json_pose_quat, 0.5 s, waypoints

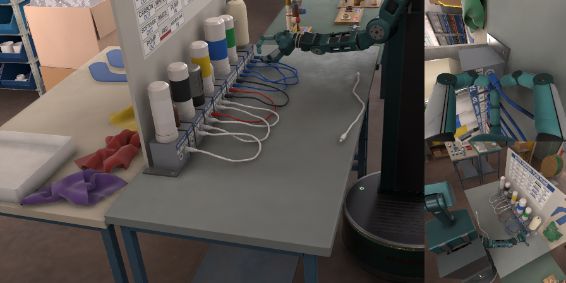R -32 -599 42, 22 -87 -44, 42 49 -76, 23, tips 0 -20 136, 17 10 136, -17 10 136. Base. Camera 1917 -52 850, -80 -33 -50, -31 94 -12
{"arm": {"position": [-0.032, -0.599, 0.042], "rotation": [0.207, 0.132, 0.838, -0.487], "gripper": 0.023, "thumb": [0.000, -0.020, 0.136], "index": [0.017, 0.010, 0.136], "middle": [-0.017, 0.010, 0.136]}, "base": [0.000, 0.000, 0.000]}

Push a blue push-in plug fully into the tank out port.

{"arm": {"rotation": [0.210, 0.132, 0.839, -0.484], "gripper": 0.009, "thumb": [0.000, -0.012, 0.136], "index": [0.010, 0.006, 0.136], "middle": [-0.010, 0.006, 0.136]}, "base": [-0.001, 0.000, 0.000]}
